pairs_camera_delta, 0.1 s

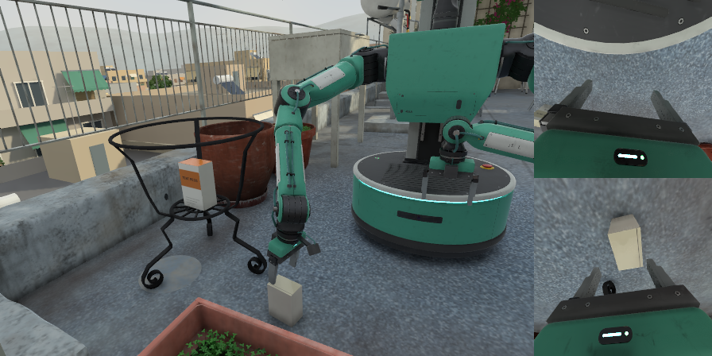R 46 264 887, -9 88 46, -66 29 -70, 85. L 544 60 942, 6 94 34, 87 12 -47, 110. Camera 693, -5 -94 -34

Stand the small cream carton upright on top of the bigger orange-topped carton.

R: position x=+0 y=+1 z=+0 | L: rotation rx=+0.0 ry=+0.0 rz=+0.0
